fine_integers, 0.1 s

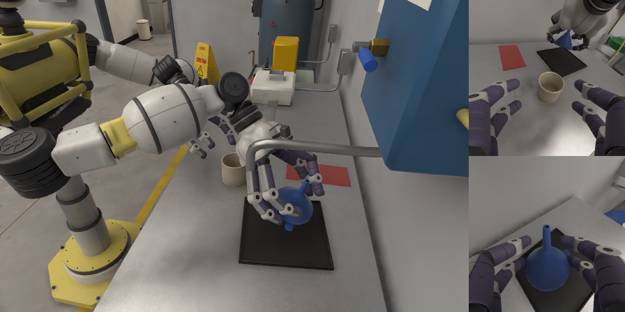R 1085 -251 120, 63 -31 -71, -51 -85 -9, 67, tips 29 -48 233, 29 44 233, -29 67 235, -29 -66 235. L 797 -14 117, 72 -43 -55, -40 -90 17, 129, tips 29 78 234, 29 -78 235, -29 -78 234, -29 78 235. Camera 1068 -825 661, -22 78 -58, 97 26 -1
108464,-25135,12047,26778,-7956,11358,6656,2948,-4848,23305,2948,4369,23273,-2948,6654,23451,-2948,-6572,23464,79746,-1415,11688,24629,-4033,12555,12949,2948,7758,23423,2948,-7751,23484,-2948,-7751,23446,-2948,7769,23474

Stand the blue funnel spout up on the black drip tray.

109923,-26389,9274,26160,-6828,12284,6640,2948,-4847,23299,2948,4334,23264,-2948,5358,23372,-2948,-5226,23375,79244,-2459,10917,25370,-5453,12799,12963,2948,7769,23423,2948,-7738,23493,-2948,-7782,23446,-2948,7799,23474
